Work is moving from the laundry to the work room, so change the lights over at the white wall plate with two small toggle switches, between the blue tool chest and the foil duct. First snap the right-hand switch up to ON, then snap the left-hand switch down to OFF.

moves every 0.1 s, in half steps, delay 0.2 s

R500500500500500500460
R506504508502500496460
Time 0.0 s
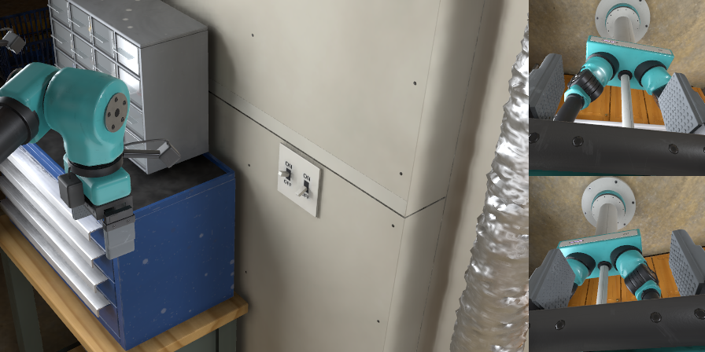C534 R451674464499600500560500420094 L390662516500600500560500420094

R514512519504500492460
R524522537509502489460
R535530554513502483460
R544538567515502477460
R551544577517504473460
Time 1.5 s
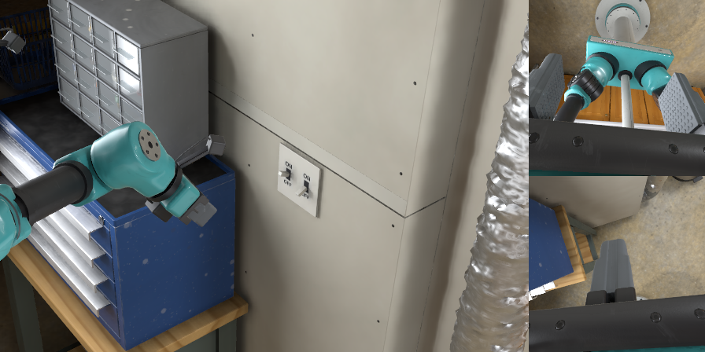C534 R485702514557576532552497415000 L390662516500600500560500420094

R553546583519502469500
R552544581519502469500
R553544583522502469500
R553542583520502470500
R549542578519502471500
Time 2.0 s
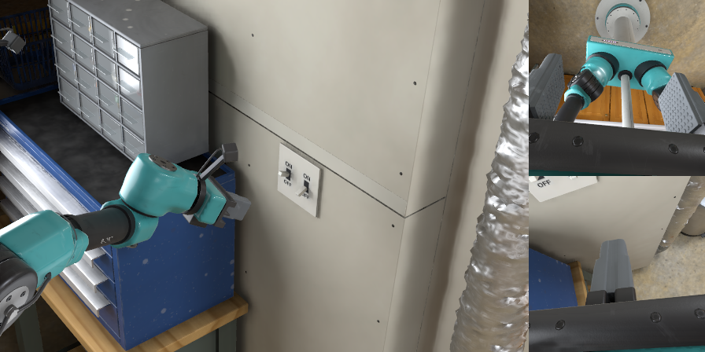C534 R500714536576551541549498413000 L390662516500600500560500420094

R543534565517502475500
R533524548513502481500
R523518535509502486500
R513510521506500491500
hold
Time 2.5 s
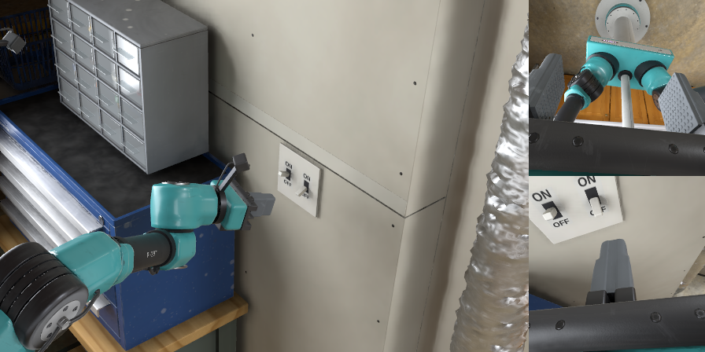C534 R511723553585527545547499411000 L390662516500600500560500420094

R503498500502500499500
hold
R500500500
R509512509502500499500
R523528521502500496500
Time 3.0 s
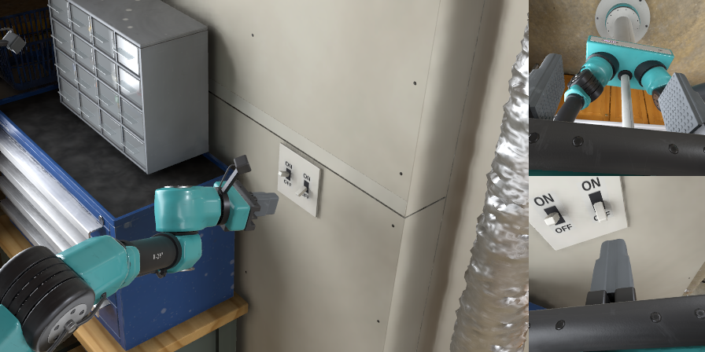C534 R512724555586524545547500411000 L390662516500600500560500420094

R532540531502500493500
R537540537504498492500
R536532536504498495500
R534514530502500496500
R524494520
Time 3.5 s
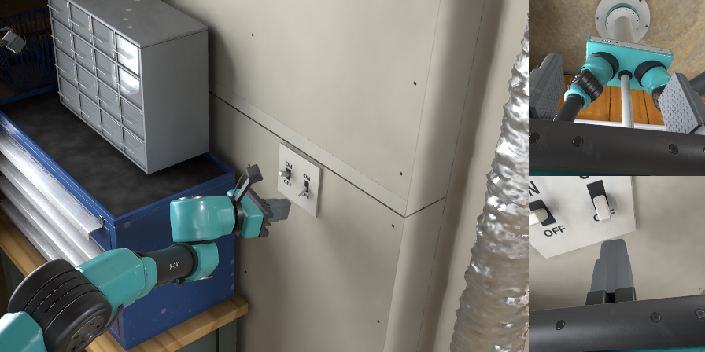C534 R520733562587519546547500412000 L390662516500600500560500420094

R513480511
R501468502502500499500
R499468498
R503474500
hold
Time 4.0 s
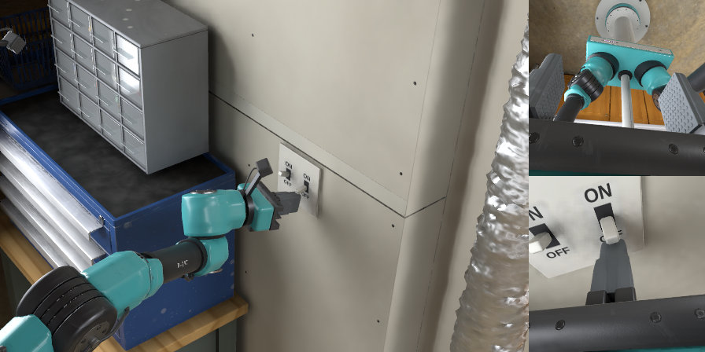C534 R524728565587518546547500412000 L390662516500600500560500420094

hold
R489494491
R475486483500500497500
R464472494502500496500
R458460513504500495500
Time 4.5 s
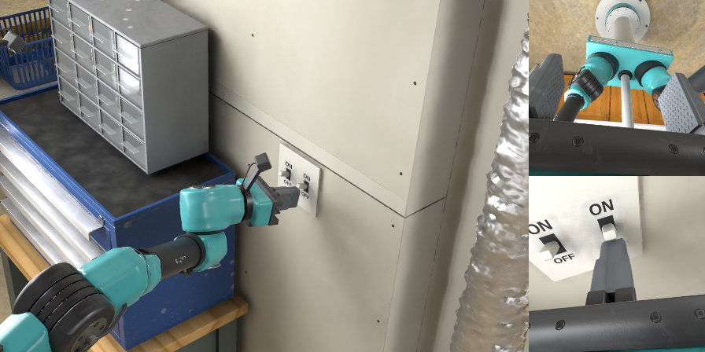C534 R522726564587517546547500412000 L390662516500600500560500420094

R458452531504500492500
R466454538504500492500
R483464542504500495500
R507474537502500496500
R518488531
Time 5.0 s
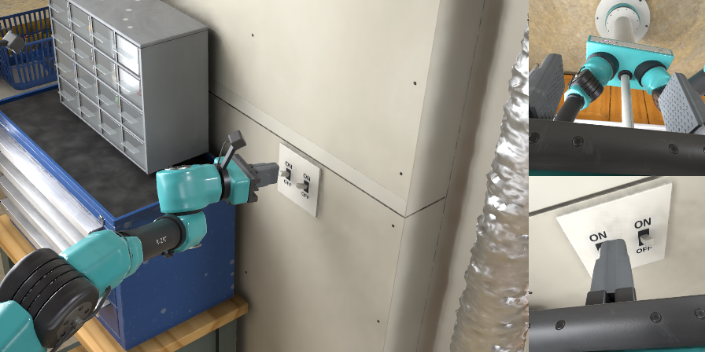C534 R512715570588510547547500412000 L390662516500600500560500420094

R521500522
R514516512
R506526505
R503528500
R500530500
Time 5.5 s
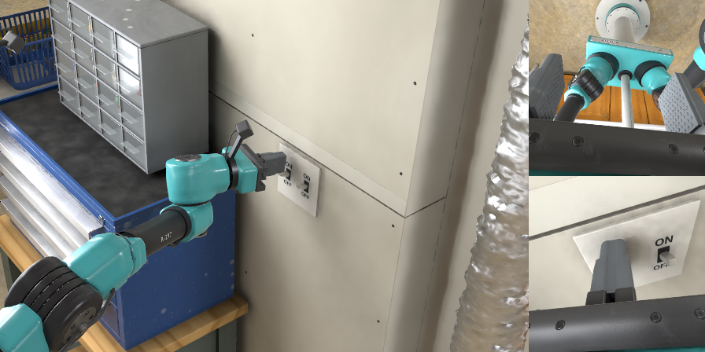C534 R516715577588509547547500412000 L390662516500600500560500420094

R500518500
hold
hold
R491500491
R480502483500500500540
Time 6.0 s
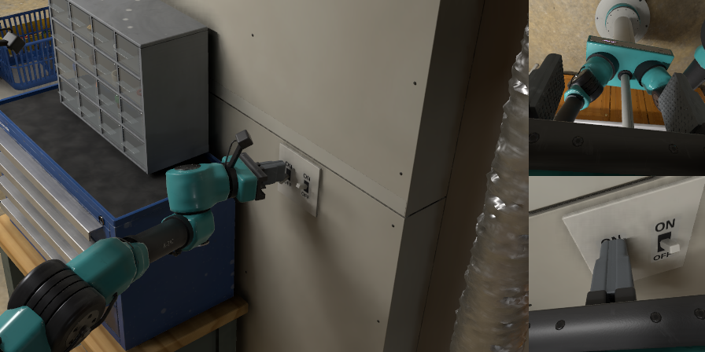C534 R516719576588509547547500412000 L390662516500600500560500420094

R466502470498500501540
R453508463498500504540
R444508454498500507540
R439514448496500508540
R439514448496500508540
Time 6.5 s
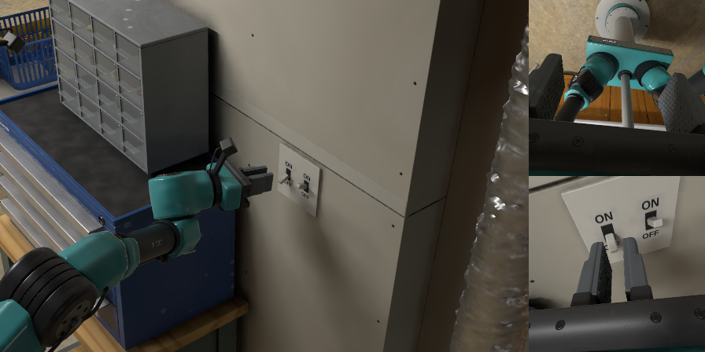C534 R506721568588511547547500412025 L390662516500600500560500420094

R446516453496500508540
R454512461495500506540
R466508470496500505540
R476506480498500504534
R487504489
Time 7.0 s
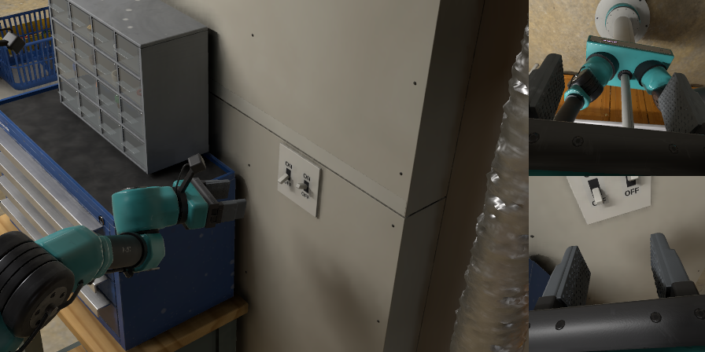C534 R492724556587518547548500412070 L390662516500600500560500420094

R495500496
hold
hold
hold
hold
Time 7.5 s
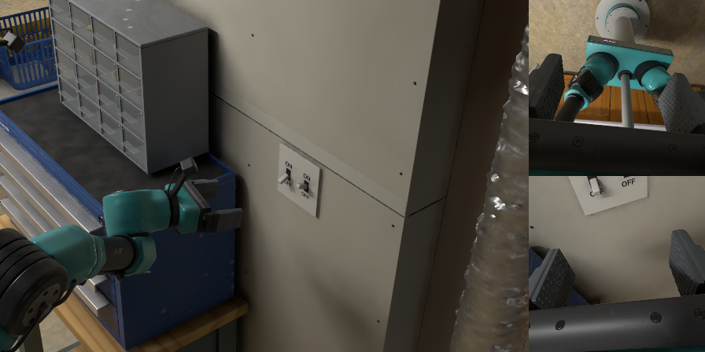C534 R490725555586519547547500412094 L390662516500600500560500420094

hold
hold
hold
hold
hold
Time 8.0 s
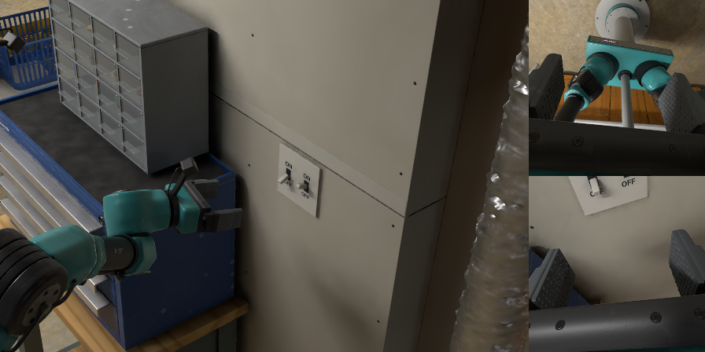C534 R490725555586519546547500412094 L390662516500600500560500420094

done
